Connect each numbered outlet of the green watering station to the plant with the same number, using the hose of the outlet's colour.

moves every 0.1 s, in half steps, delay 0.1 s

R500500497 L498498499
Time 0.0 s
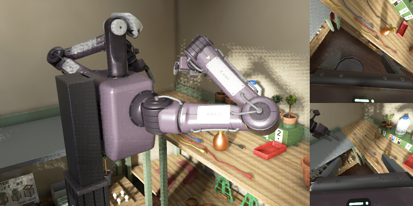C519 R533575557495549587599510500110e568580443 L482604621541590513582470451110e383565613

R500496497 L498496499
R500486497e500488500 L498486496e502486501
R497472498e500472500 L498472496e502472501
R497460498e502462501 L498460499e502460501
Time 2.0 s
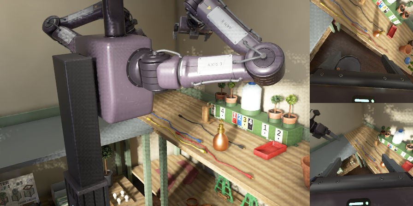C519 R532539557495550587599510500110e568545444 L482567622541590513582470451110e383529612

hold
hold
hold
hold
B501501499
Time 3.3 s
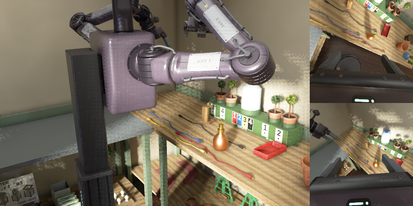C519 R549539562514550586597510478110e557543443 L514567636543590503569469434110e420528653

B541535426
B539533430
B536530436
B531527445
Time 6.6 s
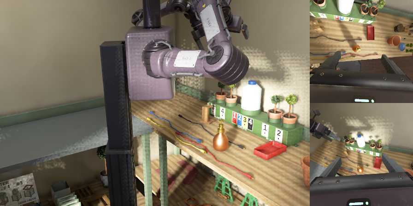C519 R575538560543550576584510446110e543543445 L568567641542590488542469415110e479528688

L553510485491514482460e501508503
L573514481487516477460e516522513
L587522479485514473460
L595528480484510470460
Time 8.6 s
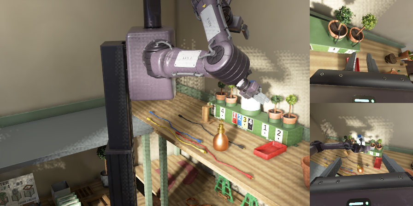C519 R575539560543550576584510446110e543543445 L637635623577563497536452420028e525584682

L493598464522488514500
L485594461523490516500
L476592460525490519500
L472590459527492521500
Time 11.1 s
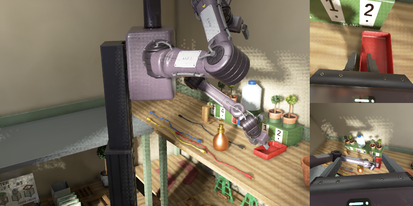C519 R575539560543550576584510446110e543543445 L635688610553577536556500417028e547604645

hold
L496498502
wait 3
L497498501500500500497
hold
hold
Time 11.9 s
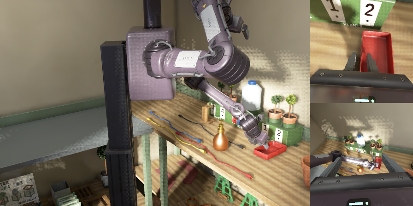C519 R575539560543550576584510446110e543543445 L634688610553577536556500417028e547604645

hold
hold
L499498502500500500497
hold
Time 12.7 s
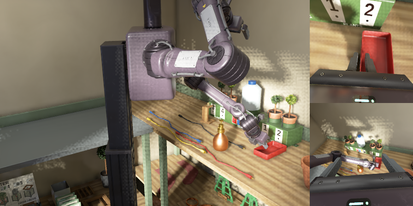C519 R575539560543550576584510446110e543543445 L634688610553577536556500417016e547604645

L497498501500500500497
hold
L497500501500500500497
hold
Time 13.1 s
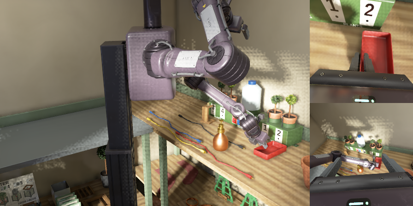C519 R575539560543550576584510446110e543543445 L634688610553577537557500417009e547604645

L499498502500500500497
hold
L499498502498500499497
hold
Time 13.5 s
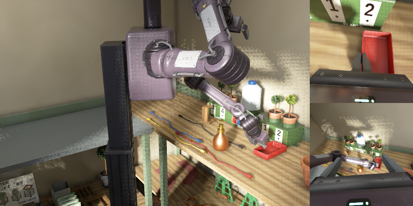C519 R575539560543550576584510446110e543543445 L634688611553577536556500417002e547604645

L497498501
L499494494500500500507
L502488487
L507488476
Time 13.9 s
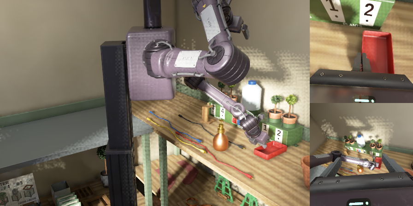C519 R575539560543550576584510446110e543543445 L635688610553577536556500417002e547604645

L511492466
L510496463
L509498472
L505502482
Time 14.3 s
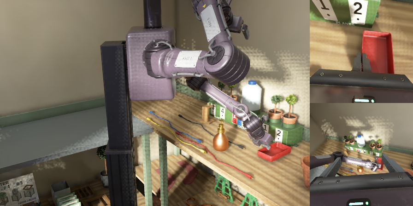C519 R575539560543550576584510446110e543543445 L637687603553577536556500417002e549604639

L501506491
L499506497501500498507
hold
hold
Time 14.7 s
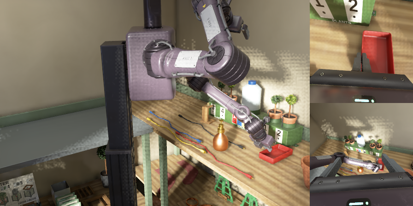C519 R575539560543550576584510446110e543543445 L638688601553576537556500417003e550604636

hold
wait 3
L498500503500500500529
hold
hold
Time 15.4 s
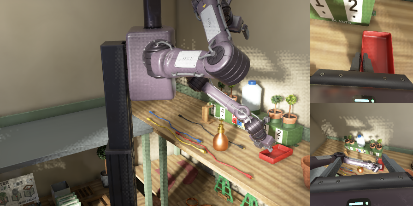C519 R575539560543549576584510446110e543543445 L638688601553577536557500418024e550604636

L497498501
hold
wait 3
L492488497
L481472489
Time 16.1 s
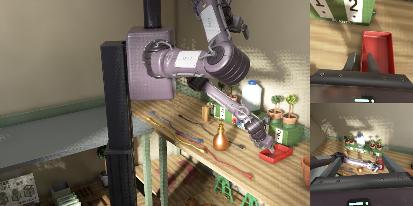C519 R575539560543549576584510446110e543543445 L638688601553577537557500418032e550604636

L477460484500508500500
L480452484500520500500
L488458489500530500500
L495474497500536500500
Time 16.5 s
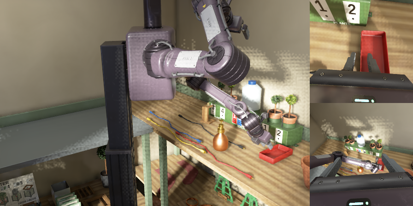C519 R575539560543549576584510446110e543543445 L634681598556576533550500414032e548604642

L497486501500538500500
L493490503500538500500
L491488506500538500500
L487488508500538500500
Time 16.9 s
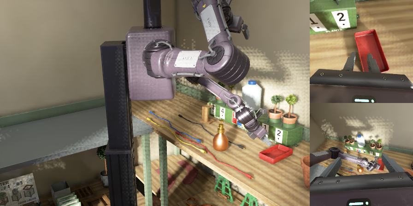C519 R575539560543549576584510446110e543543445 L633677597563576516524500403032e548598653

L485488512500538500500
L484490513499538502500e483474544
L483490515497538501500
L479492517498538499500
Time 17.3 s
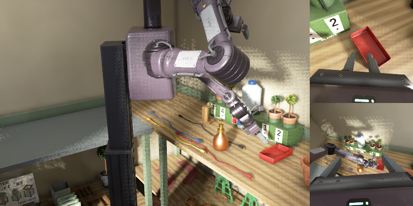C519 R575538560543549576584510446110e543543445 L630674599564577498496501400032e545591663

L478490519500538500500
L477490520500538500500
L473492523500538500500
L472490524500538500500
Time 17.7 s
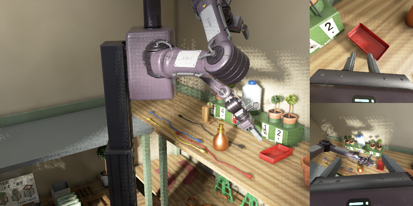C519 R575539560543550576584510446110e543543445 L626672603561577479467500406032e540585673

L471490526500538500500
L469492525500538500500
L468494527500538500500
L468494529500538500500
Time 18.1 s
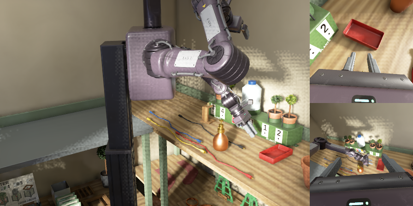C519 R575539560543550576584510446110e543543445 L619671609551576461438500421032e534577681

L466498533500538500500
L464500532499538502500
L462508532499538502500
L464516532500538500500
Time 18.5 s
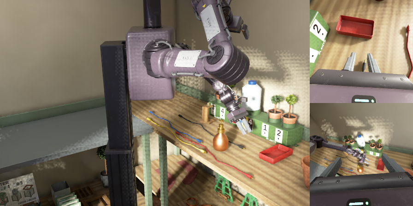C519 R575539560543550576584510446110e543543445 L612670616539577449421500439032e531574683

L468526529500536500500
L474536521500536500500
L479542513500530500500
L488538507500520500500
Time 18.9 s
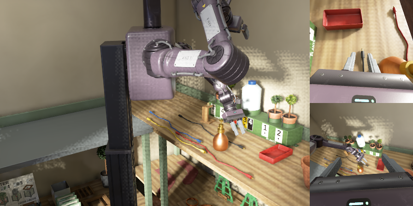C519 R575538560543550576584510446110e543543445 L605676622523576440407500464032e533574682

L492528502502510501500
hold
hold
hold
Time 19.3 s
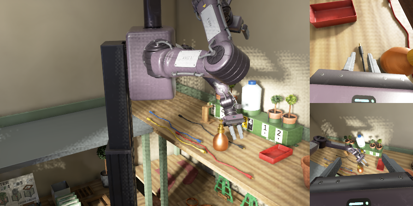C519 R575539560543550576584510446110e543543445 L604682623517577438404500473032e537576680

hold
L501510491
L503522481
L503530473
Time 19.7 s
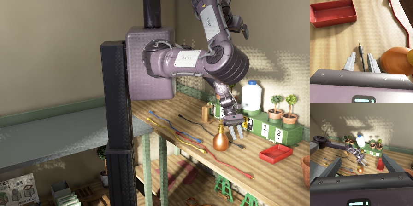C519 R575538560543550576584510446110e543543445 L604684622517577438404500473032e538578678

L505530474
L503524478
L500516486
L500506493
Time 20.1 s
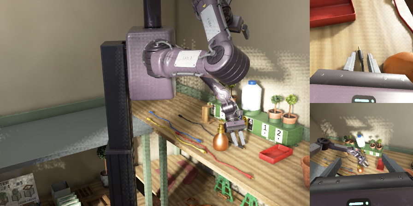C519 R575539560543550576584510446110e543543445 L605690617517577438404500473032e540581675

hold
hold
L497498501500502500468
hold
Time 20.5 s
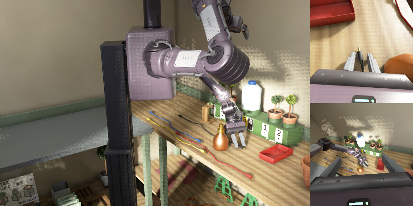C519 R575539560543550576584510446110e543543445 L606691616517577438404500473032e541582674

L498498499
hold
hold
hold
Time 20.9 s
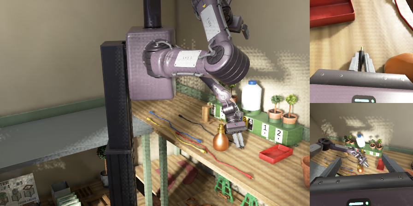C519 R575539560543550576584510446110e543543445 L605691616517577438404500474012e541582674

L498496499
L499480502500496500500
L501466503500490500500
L501462506500480500500
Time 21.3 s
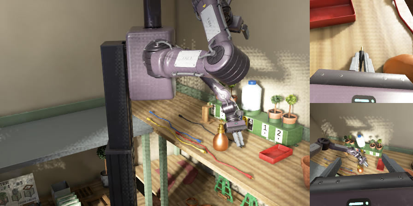C519 R575539560543550576584510446110e543543445 L606688617518577439404500471012e540581675

L504464508500470500500
L506466513498464499500
L506468516499464497500
L507472519501464498500
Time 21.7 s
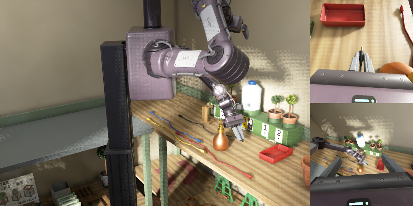C519 R575538560543550576584510446110e543543445 L607681619532577444413500450012e533578681

L507476522500462500500
L508480527500462500500
L508482532500464500500
L508486534500464500500
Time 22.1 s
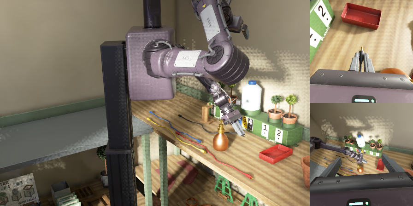C519 R575539560543550576584510446110e543543445 L609675625548577457433500426012e525575686

L505492535500464500500
L506496538501464498500
L508496539501464498500
L506500538500462500500
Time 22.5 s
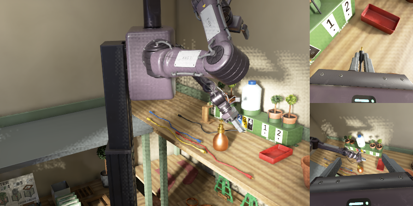C519 R575539560543550576584510446110e543543445 L611675633557577470453500412012e522574687

L505502535500462500500
L507502533500464500500
L508502534500464500500e509502497
L510504536500464500500e511506495
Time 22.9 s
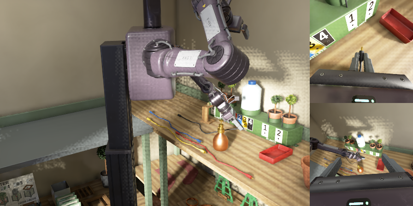C519 R575539560543550576584510446110e543543445 L613675642563577489483499401012e521575687

L511504534501464498500e510512492
L509508533503464499500
L511508534500462500500
L514508533500462500500
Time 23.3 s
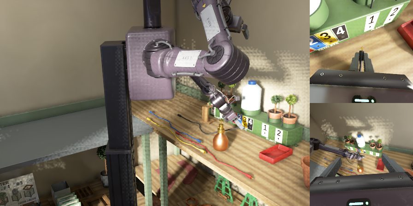C519 R575538560543550576584510446110e543543445 L616677648564576505507500400012e523577686

L513510531500464500500
L515510527500464500500
L515510527502464501500
L517510526502466501500
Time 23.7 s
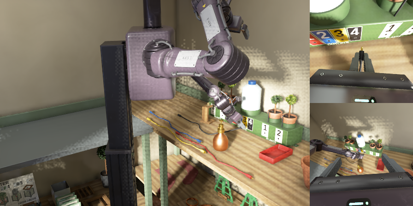C519 R575539560543550576584510446110e543543445 L619680655560577522535500406012e526581683

L516512523500472500500
L517514518500482500500
L517512514
L510506507501498498500
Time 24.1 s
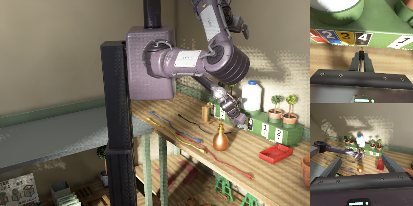C519 R575539560543550576584510446110e543543445 L623683660555577532551500414012e530586679

hold
L498498499
hold
hold
L500498500
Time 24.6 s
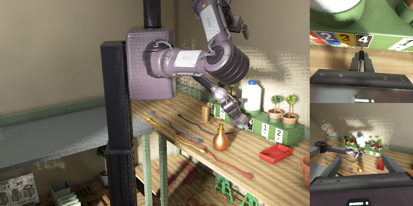C519 R575538560543550576584510446110e543543445 L624683661556576533551500414012e531587678

L503498499500498500500
L506498502
L508498506
L509496508
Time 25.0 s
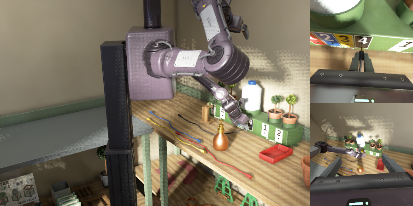C519 R575539560543550576584510446110e543543445 L626684662555576533552500414012e532587677

L511494509
L512494511499498497500
L516492513
L519492515503498495500
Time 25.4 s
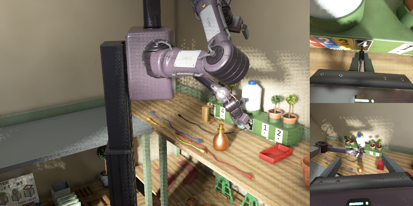C519 R575538560543549576584510446110e543543445 L628683663555577533552499414012e533587676

L521490519
L524490521503496492500
L529488524
L530488527504494491500
